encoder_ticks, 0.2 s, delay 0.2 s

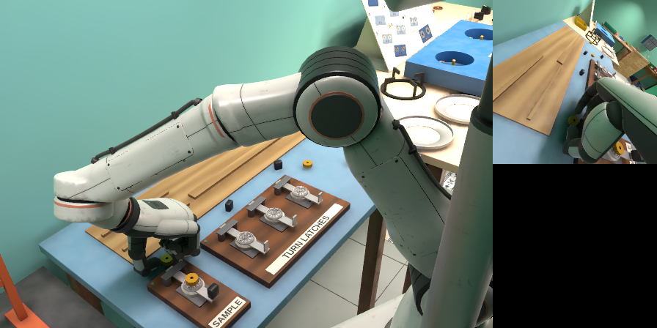R joints -56 26 95 -60 101 106, 437 345 7, 0 0 -100, 31 -95 0, 17, tips 24 40 155, 25 93 156, 9 62 105, -14 57 93, -30 55 85. Torso joints 359. Base. Camera -288 490 736, 75 -34 -57, -44 -90 -4
1413,2344,3133,1367,3201,3253,17,24,40,155,25,93,156,9,62,105,-14,57,93,-30,55,85,359,0,0,2048

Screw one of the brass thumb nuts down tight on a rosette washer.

1413,2349,3139,1372,3188,3264,17,24,39,155,25,94,156,9,62,106,-14,57,94,-30,55,85,359,0,0,2048
